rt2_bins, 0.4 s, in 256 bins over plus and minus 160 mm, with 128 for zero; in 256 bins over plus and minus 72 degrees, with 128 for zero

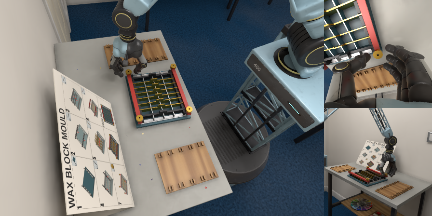R 599 -342 868, 0 0 -100, 85 -53 0, 43, tips 0 -33 175, 30 28 178, 0 33 178, -30 28 178. Camera 836 243 1610, -32 -40 -86, -88 46 11

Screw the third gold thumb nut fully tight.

0 128 128 129 128 128 131 190 128 128 128 128 128 128 128 126 128 128 128 128
